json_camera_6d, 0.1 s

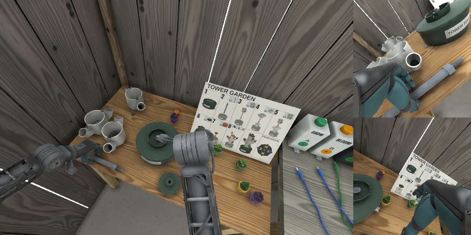R 67 112 584, -5 61 79, 52 -66 54, 96, tips 15 -12 123, 21 106 124, 4 106 125, -13 107 122. L -392 189 775, -6 61 79, -44 70 -57, 35, tips 15 -22 124, 21 -71 125, 4 -72 125, -12 -73 122. Base. Camera 779, 5 -61 -79
{"right": {"position": [0.067, 0.112, 0.584], "rotation": [-0.851, -0.444, 0.281, 0.522, -0.659, 0.541], "gripper": 0.096, "thumb": [0.015, -0.012, 0.123], "index": [0.021, 0.106, 0.124], "middle": [0.004, 0.106, 0.125], "ring": [-0.013, 0.107, 0.122]}, "left": {"position": [-0.392, 0.189, 0.775], "rotation": [0.897, 0.381, -0.223, -0.437, 0.698, -0.566], "gripper": 0.035, "thumb": [0.015, -0.022, 0.124], "index": [0.021, -0.071, 0.125], "middle": [0.004, -0.072, 0.125], "ring": [-0.012, -0.073, 0.122]}, "base": [0.000, 0.000, 0.000]}

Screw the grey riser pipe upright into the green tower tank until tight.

{"right": {"position": [0.067, 0.112, 0.584], "rotation": [-0.851, -0.444, 0.281, 0.522, -0.659, 0.541], "gripper": 0.096, "thumb": [0.015, -0.012, 0.123], "index": [0.021, 0.106, 0.124], "middle": [0.004, 0.106, 0.125], "ring": [-0.013, 0.107, 0.122]}, "left": {"position": [-0.393, 0.195, 0.783], "rotation": [0.897, 0.381, -0.223, -0.438, 0.699, -0.566], "gripper": 0.027, "thumb": [0.015, -0.025, 0.124], "index": [0.021, -0.066, 0.125], "middle": [0.004, -0.067, 0.125], "ring": [-0.012, -0.068, 0.122]}, "base": [0.000, 0.000, 0.000]}
